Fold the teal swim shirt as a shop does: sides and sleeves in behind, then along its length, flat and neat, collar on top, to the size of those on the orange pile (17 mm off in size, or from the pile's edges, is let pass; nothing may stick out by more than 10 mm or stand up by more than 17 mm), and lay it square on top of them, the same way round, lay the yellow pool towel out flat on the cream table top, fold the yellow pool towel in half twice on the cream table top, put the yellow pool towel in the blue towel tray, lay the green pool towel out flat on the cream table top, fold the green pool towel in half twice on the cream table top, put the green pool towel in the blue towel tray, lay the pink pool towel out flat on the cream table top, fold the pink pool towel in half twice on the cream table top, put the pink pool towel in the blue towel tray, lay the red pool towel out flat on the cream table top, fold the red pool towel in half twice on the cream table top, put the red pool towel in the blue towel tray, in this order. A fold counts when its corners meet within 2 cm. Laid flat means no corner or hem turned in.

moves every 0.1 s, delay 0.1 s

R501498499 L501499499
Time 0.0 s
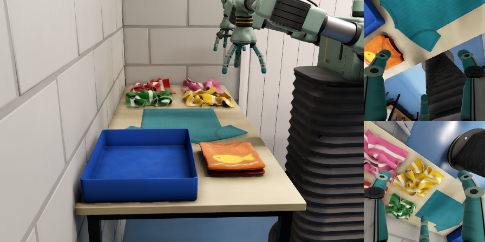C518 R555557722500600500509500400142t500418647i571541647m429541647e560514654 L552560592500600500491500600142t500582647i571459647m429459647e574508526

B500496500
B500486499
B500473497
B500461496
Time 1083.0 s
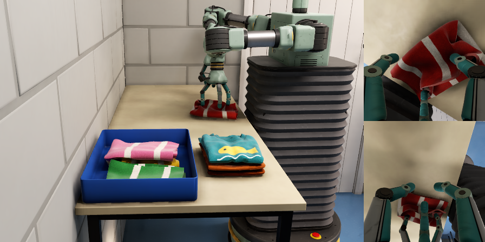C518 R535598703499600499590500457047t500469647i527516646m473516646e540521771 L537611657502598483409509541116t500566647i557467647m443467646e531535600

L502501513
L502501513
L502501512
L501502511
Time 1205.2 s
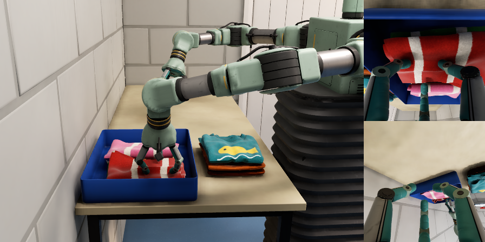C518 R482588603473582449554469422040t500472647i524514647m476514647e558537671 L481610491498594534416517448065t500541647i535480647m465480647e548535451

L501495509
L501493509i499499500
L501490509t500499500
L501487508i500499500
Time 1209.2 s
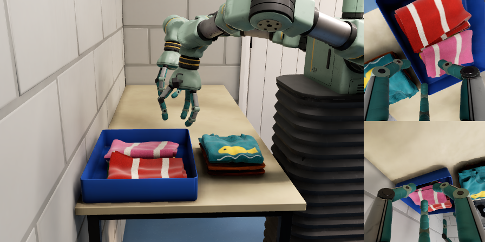C518 R482580577487595472565487425040t500472647i524514647m476514647e540523647 L495583516483598496403483483065t500540647i535480647m465480647e547502467

R502488468510494497500
R502490473509495498500
R502491479507496499500
R502494486
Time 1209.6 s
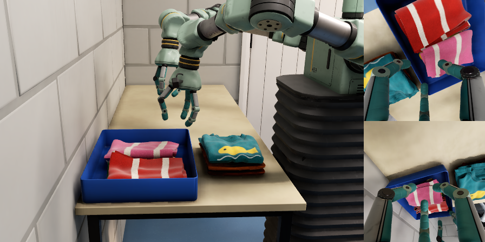C518 R483576568492598481570493429040t500472647i524514647m476514647e535517633 L495583516483598496403483483065t500540647i535480647m465480647e547502467

hold
R502497498501499500500
hold
hold
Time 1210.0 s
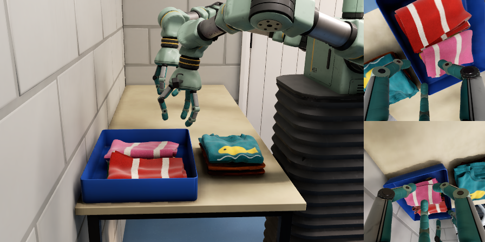C518 R483575565492598484571494430040t500472647i524514647m476514647e534516629 L495583516483598496403483483065t500540647i535480647m465480647e547502467

R501499500
L501499500501499500500
L501499501503496500500
L501499502505492500500
L500499502507488499500
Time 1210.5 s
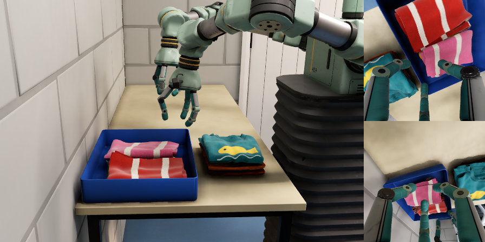C518 R483575565492598484571494430040t500472647i524514647m476514647e534515629 L495583516483599497403483480065t500540647i535480647m465480647e547502466

L499500502509484499500
L498501503511481499500
L497502504513479499500
L496502503513479499500
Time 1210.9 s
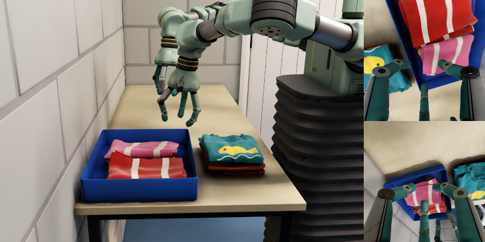C518 R483576565492598484571494430040t500472647i524514647m476514647e534515629 L494583518484599504408487463065t500540647i535480647m465480647e547505464

L495504503513479499500
L494505503512480499500
L493507503511481499500
L492509502510483500500
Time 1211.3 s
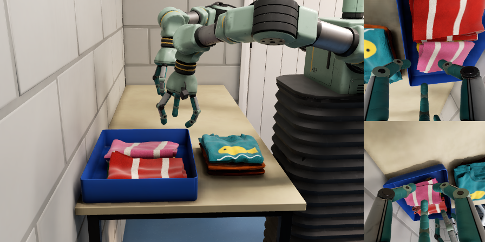C518 R483576565492598484571494430040t500472647i524514647m476514647e534515629 L492585519484598514419495441065t500540647i535480647m465480647e547510460

L491511502509485500500
L490512501508488500500
L490513501506490500500
L491513500504493500500
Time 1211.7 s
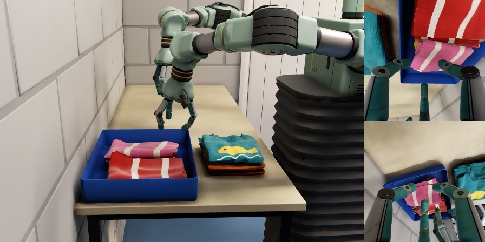C518 R483576565492598484571494430040t500472647i524514647m476514647e534515629 L489589520481596520430502429065t500540647i535480647m465480647e547515458

L491514500503495500500
L491517500
L492520500
L493522499
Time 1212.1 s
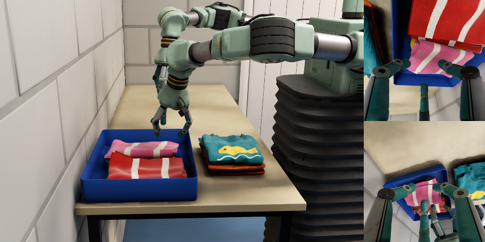C518 R483575565492598484571494430040t500472647i524514647m476514647e534515629 L485594520481595523434504425065t500540647i535480647m465480647e546519458

L494521499
L496515499
L498508500
hold
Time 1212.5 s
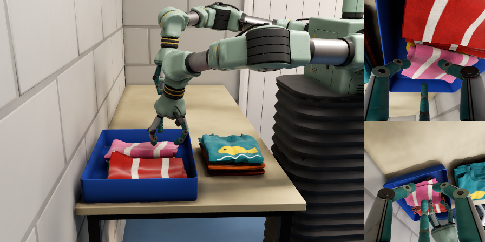C518 R483576565492598484571494430040t500472647i524514647m476514647e534515629 L483601520481595523434504425065t500540647i535480647m465480647e544524459

hold
hold
L502502499500501500500
L502505498
L502508498499501500500
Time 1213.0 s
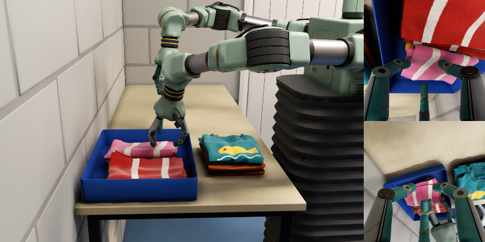C518 R483575565492598484571494430040t500472647i524514647m476514647e534515629 L483602520481595523433504426065t500540647i535480647m465480647e544525460

L502510498
L502509499500501501500
L502507499500502500500
L502504498500504500500
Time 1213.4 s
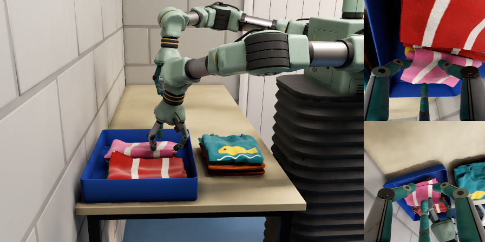C518 R483576565492598484571494430040t500472647i524514647m476514647e534515629 L483605519481595522433504426065t500540647i535480647m465480647e544527460

L502501498500506500500
L502500499500509501500
L502499498500511501500
L503499498500512501500
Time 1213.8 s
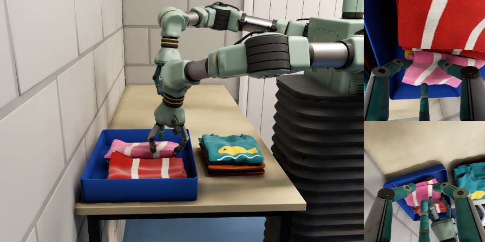C518 R483576565492598484571494430040t500472647i524514647m476514647e534515629 L483606518482595524428504431065t500540647i535480647m465480647e544528459

L503499497500513500500
L503499498500513500500
L503499498500513500500
L503499498500511500500
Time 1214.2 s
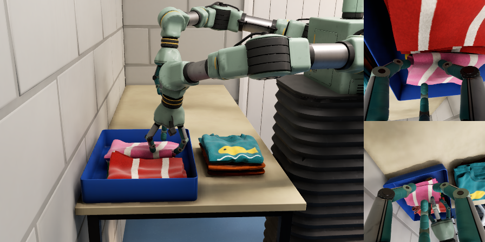C518 R483575565492598484571494430040t500472647i524514647m476514647e534515629 L484606518485595526419503442065t500540647i535480647m465480647e545529459

L503499498500509500500
L502499499500506500500
hold
L502499500
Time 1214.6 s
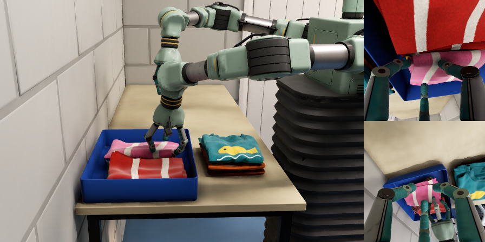C518 R483576565492598484571494430040t500472647i524514647m476514647e534515629 L484606517488595527413503450065t500540647i535480647m465480647e545530458

L502499500500501500500
hold
hold
hold
L501497500
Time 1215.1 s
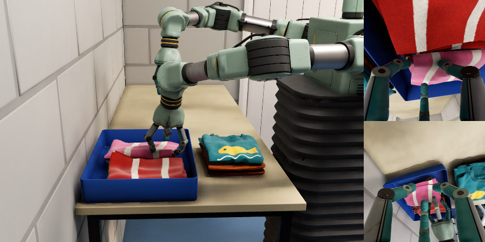C518 R483575565492598484571494430040t500472647i524514647m476514647e534515629 L484606517488595528413503451065t500540647i535480647m465480647e545530458

L501494500
L501492500
L502490500
L502490500
L502489500
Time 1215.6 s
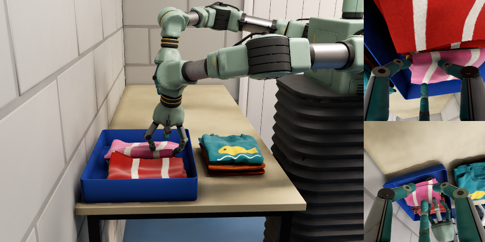C518 R483576565492598484571494430040t500472647i524514647m476514647e534515629 L484604517488595527413503451065t500540647i535480647m465480647e545529458

L501490500
L501491501
L500493505500503502500
L498494509499506505500
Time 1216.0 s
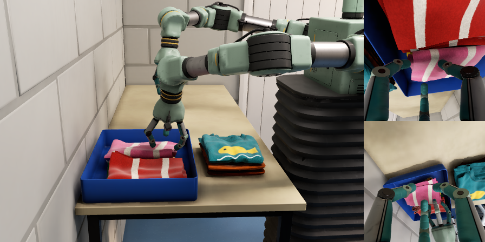C518 R483575565492598484571494430040t500472647i524514647m476514647e534515629 L484602517488595528413503451065t500540647i535480647m465480647e545527458

L497495515499510508500
L495495520499513510500
L495496522499515511500
L496498522498515512500
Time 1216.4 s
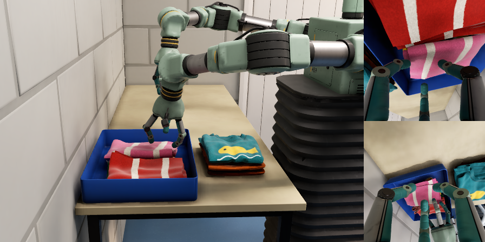C518 R483576565492598484571494430040t500472647i524514647m476514647e534515629 L483600521484595528409497459065t500540647i535480647m465480647e544526460

L497502520497515512500
L498506518496514512500
L499509516495512511500
L499511514495510509500
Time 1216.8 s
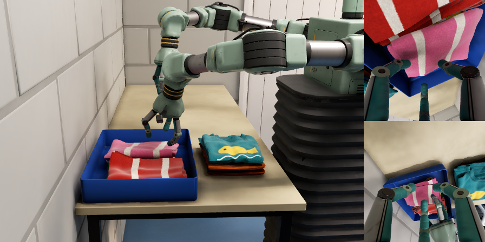C518 R483576565492598484571494430040t500472647i524514647m476514647e534515629 L481601528477593528405484475065t500540647i535480647m465480647e543527462

L499512510496506506500
L500512508
L501511506499501502500
L501510504
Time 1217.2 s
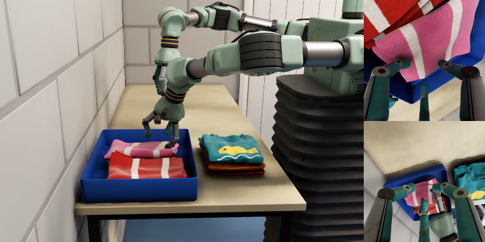C518 R483576565492598484571494430040t500472647i524514647m476514647e534515629 L480605531472592526404476484065t500540647i535480647m465480647e542528466

L501507504
L501505505
L501503506
L501501508
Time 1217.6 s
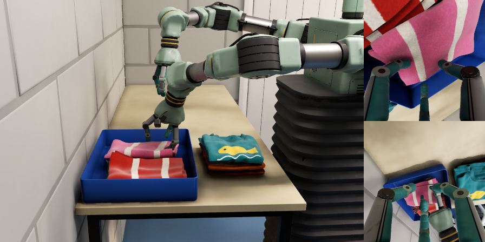C518 R483575565492598484571494430040t500472647i524514647m476514647e534515629 L480608533471592526404475484065t500540647i535480647m465480647e541530467

L500500508
L500500508
L501500508i499499500
L501499508
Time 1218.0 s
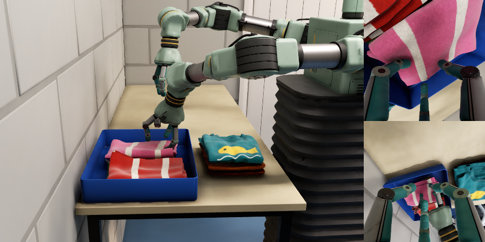C518 R483575565492598484571494430040t500472647i524514647m476514647e534515629 L480608535471592526405475484065t500540647i536480647m465480647e541531469

L501499507
L501499507
L501499506
L501499505
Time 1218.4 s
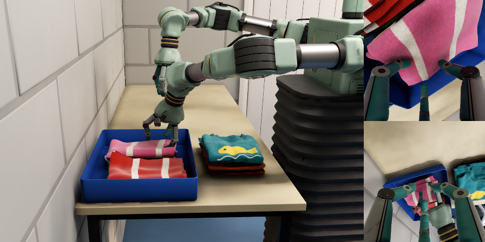C518 R483576565492598484571494430040t500472647i524514647m476514647e534515629 L480609537471592526404475484065t500540647i535480647m465480647e540531471

L501499504
L501499504
hold
hold
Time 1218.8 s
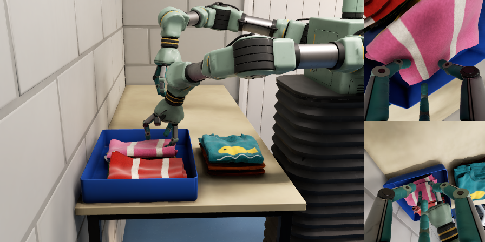C518 R483576565492598484571494430040t500472647i524514647m476514647e534515629 L480609539471592526405475484065t500540647i535480647m465480647e540531472

Li498498500
hold
hold
L501491500501501500500e500496501
L501483499
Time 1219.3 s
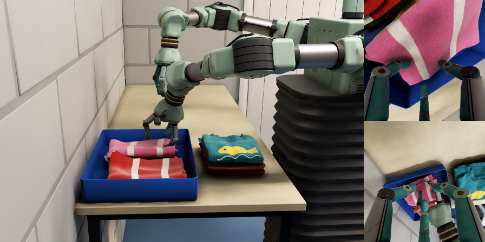C518 R483576565492598484571494430040t500472647i524514647m476514647e534515629 L480609539471592526404475484065t500540647i535479647m465480647e540531473

L501476498
L502476497i500500499
L501479495501498499500i501501500
L500483492501497497500
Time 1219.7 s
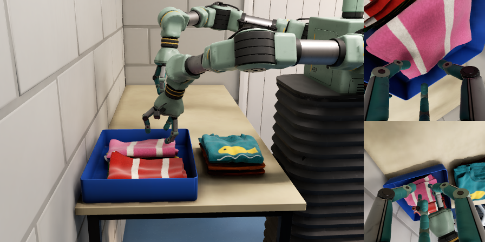C518 R483576566492598484571494430040t500472647i524514647m476514647e534515629 L480602539472592527404475485065t500540647i534479646m465480647e540527472

L499487490501494494500
L497489487501492492500
L496491485500489489500
L495492483501487487500
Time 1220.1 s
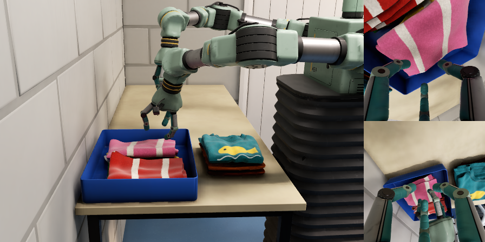C518 R483576565492598484571494430040t500472647i524514647m476514647e534515629 L479598536476593526404481478065t500540647i535479647m465480647e540525471

L495494482501486485500
L494495481501486485500
L495497483501487486500
L496497486501488488500
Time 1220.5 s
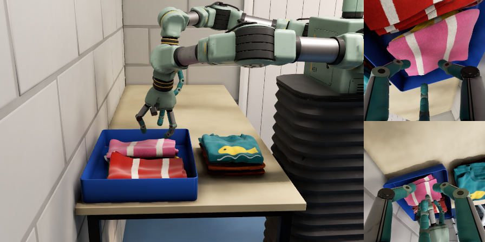C518 R483576565492598484571494430040t500472647i524514647m476514647e534515629 L477597530487596524407497464065t500540647i535479647m465480647e540525473

hold
hold
L502499498
L502499499
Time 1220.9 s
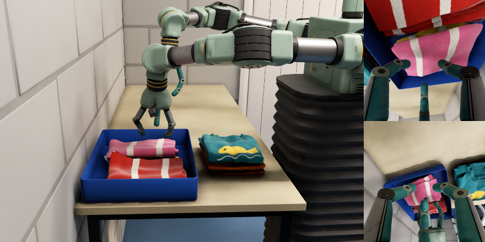C518 R483576565492598484571494430040t500472647i524514647m476514647e534515629 L476597527493597524410505456065t500540647i535479647m465480647e539526476

hold
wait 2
L500501500502496498500
L497504500505493496500
L495509501508490494500
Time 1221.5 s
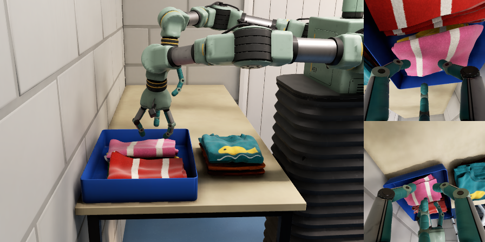C518 R483575565492598484571494430040t500472647i524514647m476514647e534515629 L476597527494597525411506454065t500540647i535479647m465480647e539526476

L494515501509490494500
L495520501507492495500
L497525501505495497500
L498526501
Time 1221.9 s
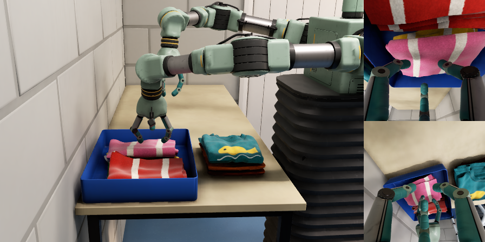C518 R483576565492598484571494430040t500472647i524514647m476514647e534515629 L473602528497595532417516447065t500540647i535479647m465480647e538532478

L499525501
L501518500500499500500
hold
Lt500501500
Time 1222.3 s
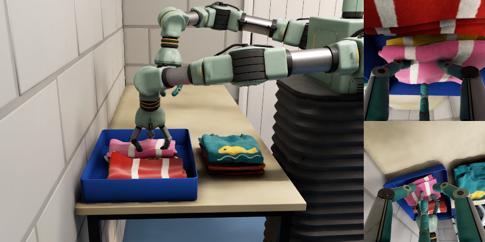C518 R483575565492598484571494430040t500472647i524514647m476514647e534515629 L472610528498594534418518446065t500540646i534479646m465480647e538538481

Li501500500
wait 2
Lt500502501
Li502500501
L502501500
hold
Lt500503501
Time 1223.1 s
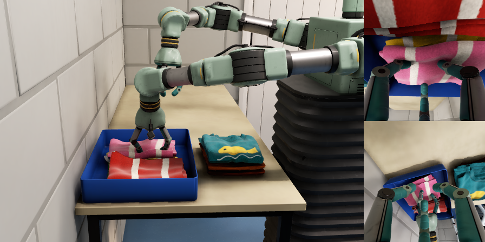C518 R483575566492598484571494430040t500472647i524514647m476514647e534515629 L472610528497594534418517445064t500540647i535480647m465480647e538539481

Lt500503500
L503500502
L503499503
L502499505t500504501
L502499506i502500500
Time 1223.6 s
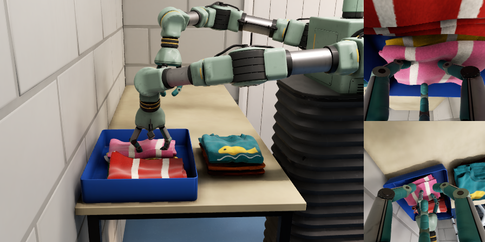C518 R483575565492598484571494430040t500472647i524514647m476514647e534515629 L472610528497594534418517445065t500540646i535480647m465480647e538539482

L502500507i502499500
L502500506
L502499506t500501500
L502499507
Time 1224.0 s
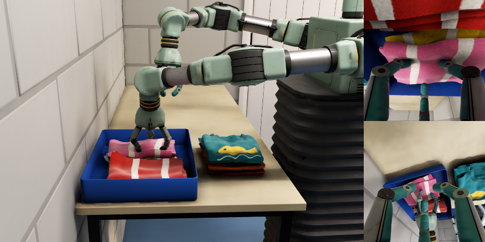C518 R483576565492598484571494430040t500472647i524514647m476514647e534515629 L472610530497594533418517445067t500542647i536481647m465480647e538539483

L502499508t500499500i500498501
L503499508
L503499508t500497499i496501499m504502499
L502499507t500493499i491505498m509505498
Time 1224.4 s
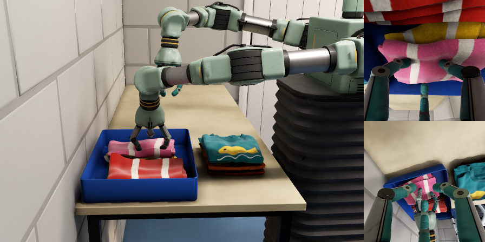C518 R483575565492598484571494430040t500472647i524514647m476514647e534515629 L472610532497594534418517445067t500542647i536480647m465480647e537539485

L502499507t500491498i488506497m512507497
L502500507t500493499i492504499m507504499
L502499507
L502499507m500500501
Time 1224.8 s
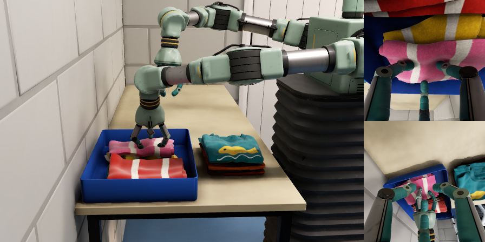C518 R483575565492598484571494430040t500472647i524514647m476514647e534515629 L472610535497594534418517445048t500535645i527484645m475485644e537539487

L502499506i500500501
L503499505t500499501i501500501m499499501
L503500504
hold
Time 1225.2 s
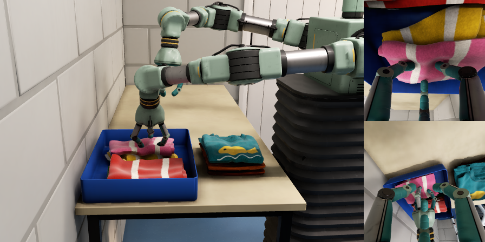C518 R483575566492598484571494430040t500472647i524514647m476514647e534515629 L471610537498594534418517445047t500534646i527484646m474485645e537539490

hold
Lt500499500
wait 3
L503491500
L503483500
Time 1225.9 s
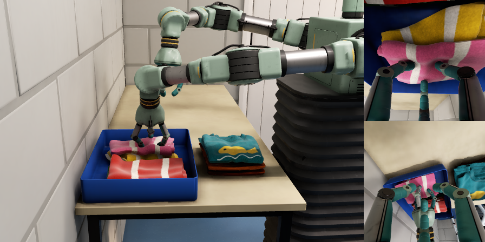C518 R483575565492598484571494430040t500472647i524514647m476514647e534515629 L471610537497594534418517445047t500533646i527484646m474485646e537540490

L502475500501500501500
L503471499
L506471497499502503500
L510473494496504505500t500508500i508495500m491495500
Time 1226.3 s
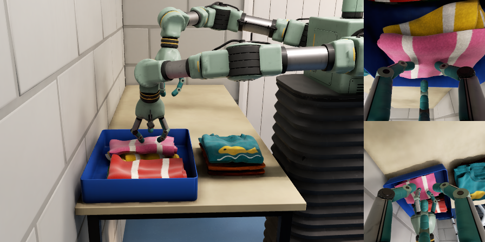C518 R483576566492598484571494430040t500472647i524514647m476514647e534515629 L471605538497594534418517446047t500533646i527484646m474485646e537536488

L516476491492507508500m491495500
L522478488489509510500m492496500
L527480485487511511500
L529481484485512510500
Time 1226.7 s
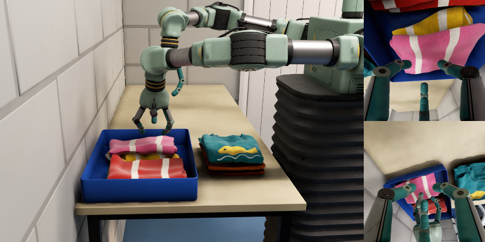C518 R483576566492598484571494430040t500472647i524514647m476514647e534515629 L475597535492596528414507450063t500540646i534480646m466480646e538527480

L528481485485512507500
L525480487485512504500
L522480490486511501500
L519480491486510499500
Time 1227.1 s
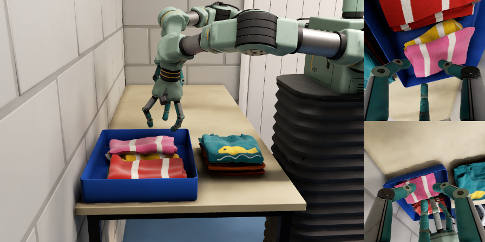C518 R483575565492598484571494430040t500472647i524514647m476514647e534515629 L483591530485598514408492462065t500541646i535480646m465480646e541516474

L517482493487510499500
L514484494488509499500
L512486495490508499500
L510488496492506499500
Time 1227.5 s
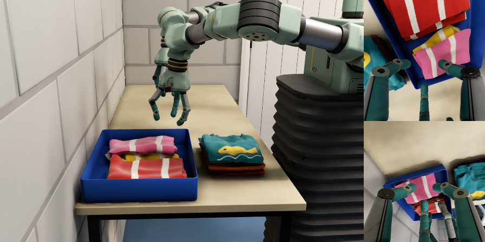C518 R483576566492598484571494430040t500472647i524514647m476514647e534515629 L488586527487599501404487473065t500541646i535480646m465480646e542508476

hold
L505495498497502500500
hold
hold
